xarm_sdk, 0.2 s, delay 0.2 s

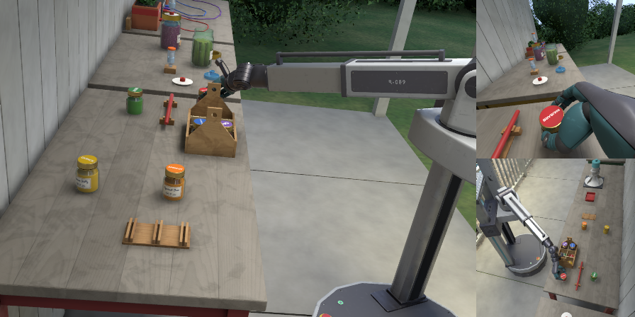R 466 -757 875, 55 -48 -68, -65 -76 0, 45, tips 15 16 122, 24 77 123, 6 75 122, -9 31 78, -18 32 70. Base. Camera 1191 860 1523, -43 -78 -45, -90 42 12
arm.set_servo_cartesian([466.4, -756.7, 875.2, 179.7, -47.0, -40.7])
arm.set_gripper_position(412)
arm.move_thumb(15.3, 15.7, 121.9)
arm.move_index(23.5, 76.8, 122.5)
arm.move_middle(6.1, 74.9, 122.5)
arm.move_ring(-8.7, 31.1, 78.2)
arm.move_little(-18.2, 32.1, 69.9)
base.move(0.0, 0.0, 0.0)

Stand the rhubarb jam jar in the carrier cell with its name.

arm.set_servo_cartesian([466.4, -756.4, 881.7, 179.7, -47.0, -40.7])
arm.set_gripper_position(249)
arm.move_thumb(17.2, 38.6, 116.6)
arm.move_index(22.4, 64.8, 121.8)
arm.move_middle(6.3, 63.0, 120.2)
arm.move_ring(-8.6, 29.4, 71.6)
arm.move_little(-15.5, 31.3, 62.8)
